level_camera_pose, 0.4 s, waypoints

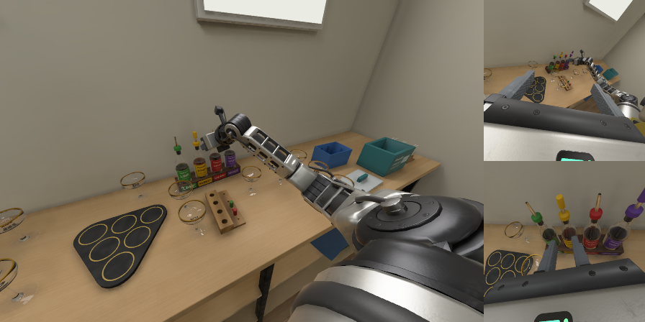R -133 282 561, -58 57 58, 71 1 71, 28. L -379 -42 -21, 24 33 91, 97 -19 -18, 110. Base. Head -42 32. Camera 526, 0 53 85, 100 0 0
R467570390442557558571501571028 L405489245524533591597481482110 B500500500 E500500

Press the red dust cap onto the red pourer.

R479586376436558551563500578028 E499500
